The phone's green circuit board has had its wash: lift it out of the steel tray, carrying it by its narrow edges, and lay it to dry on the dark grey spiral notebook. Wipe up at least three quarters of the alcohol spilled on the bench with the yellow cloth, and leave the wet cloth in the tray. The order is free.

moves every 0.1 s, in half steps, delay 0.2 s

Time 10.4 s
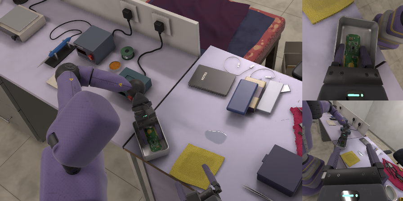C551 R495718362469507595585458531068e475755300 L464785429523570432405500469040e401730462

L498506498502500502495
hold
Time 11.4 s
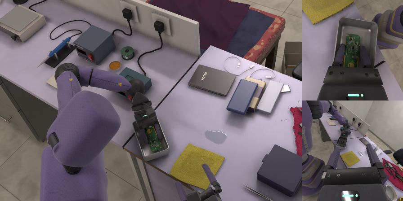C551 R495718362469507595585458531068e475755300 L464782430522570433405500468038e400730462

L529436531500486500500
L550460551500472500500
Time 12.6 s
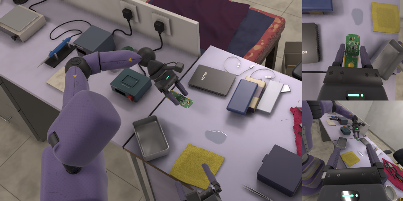C551 R495717362469507595585458531068e475755300 L493767460558571460444499417038e411726465

L544500550502464498500
L546502551500462500500
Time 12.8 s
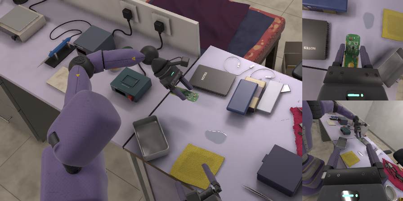C551 R495717362469507595585458531068e475755300 L498767465563571468456499410038e414726465

L546504551500462500500
L544506552502462500500
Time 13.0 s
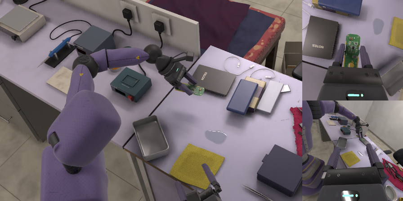C551 R495717362469507595585458531068e475755300 L504767471567571477468499405038e419725465

L547508555502462500500
L549510557502464500500
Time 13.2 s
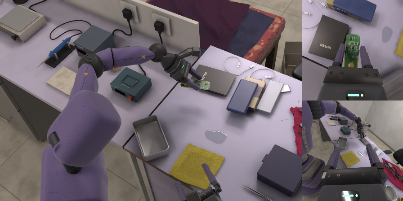C551 R495717362469507595585458531068e475755300 L509769477569571486482499402038e423725465

L549518557502466500500e580500483
L544526552502468500500
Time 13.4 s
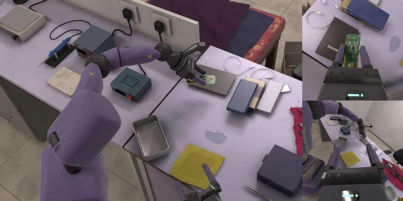C551 R495717362469507595585458531068e475755300 L515770484570571496495499400038e430725464

L530526536502478500500
L516526519
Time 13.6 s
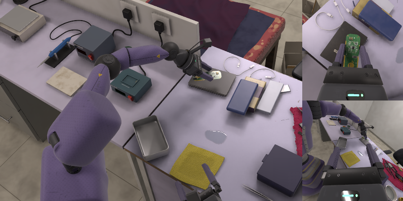C551 R495717362469507595585458531068e475755300 L520773490570571504507499400038e438725461

L506514507
hold
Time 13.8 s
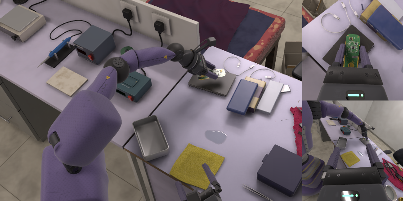C551 R495718362469507595585458531068e475755300 L522776492570571507511499401038e443728459

hold
L495498495500498500500
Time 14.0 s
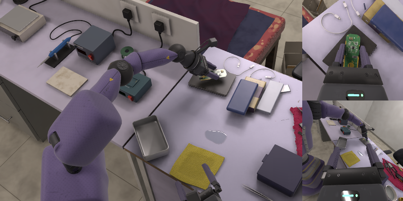C551 R495717362469507595585458531068e475755300 L523777493570571507511499401038e444729459

hold
L497496497
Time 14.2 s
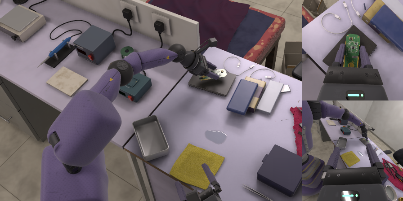C551 R495717362469507595585458531068e475755300 L523777493570571507511499401038e443729459

hold
hold
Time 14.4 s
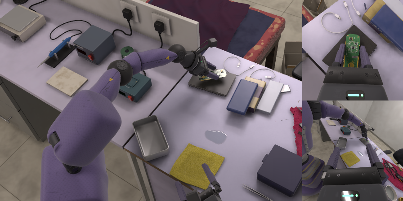C551 R495717362469507595585458531068e475755300 L523777493570571508512499401038e443729459

hold
hold
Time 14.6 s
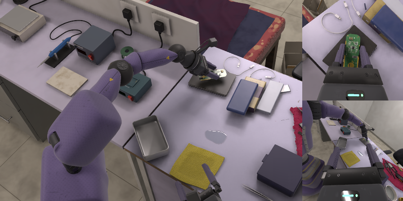C551 R495717362469507595585458531068e475755300 L523777493570571508512499401038e444729459

L494496493
hold
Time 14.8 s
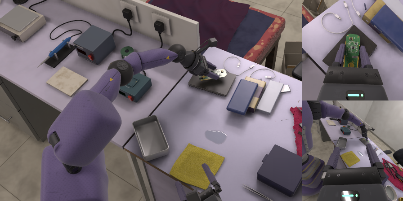C551 R495717362469507595585458531068e475755300 L523777493570571508512499401038e444729459

hold
hold
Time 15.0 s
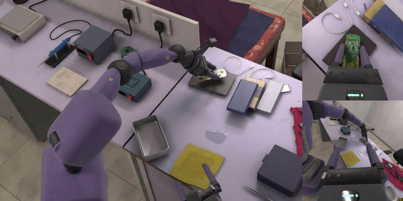C551 R495717362469507595585458531068e475755300 L523777492570571508512499401038e443728459

L495508495
L495518495502500500500
